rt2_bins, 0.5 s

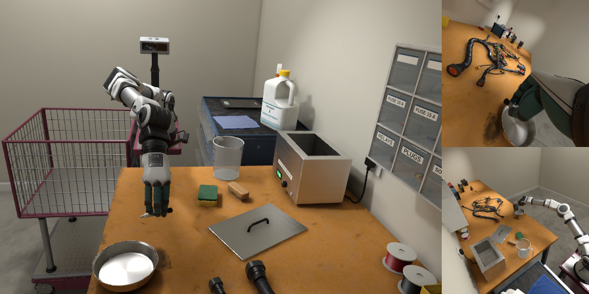R 287 -983 1009, 1 -19 -98, 3 -98 19, 11, tips 15 32 124, 19 57 126, 4 58 125, -13 51 121. Camera 296 -1665 1463, 17 91 -38, 99 -16 6

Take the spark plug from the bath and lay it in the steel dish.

0 81 97 81 123 127 129 255 128 128 128 128 128 128 128 128 128 128 128 128
